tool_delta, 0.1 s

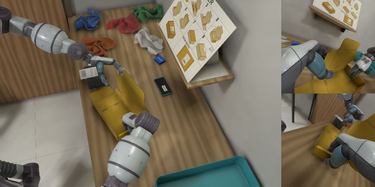R -53 1199 718, 0 100 0, -51 0 86, 11, tips 22 42 153, 30 72 153, 6 75 154. L -144 1094 972, 38 53 -76, -92 13 -38, 57, tips 22 -19 153, 30 -96 155, 6 -96 154. Base. Camera 1239, 0 78 63, 100 0 0

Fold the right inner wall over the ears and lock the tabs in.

R501501506500500500495t500504500i500500501m500496500 L500500500500500500501t500500500i500500500m500500500
